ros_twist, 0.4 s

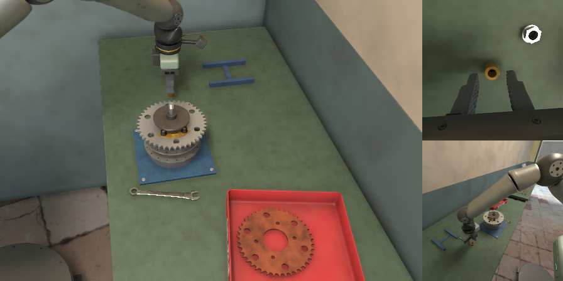R 604 240 41, 0 0 -100, -12 -99 0, 35. Camera 487 -669 777, 18 66 -73, 97 -22 4

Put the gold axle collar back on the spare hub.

twist: {linear: {x: 0.004, y: 0.002, z: -0.011}, angular: {x: 0.00, y: 0.00, z: 0.00}}
gripper: {position: 0.035}
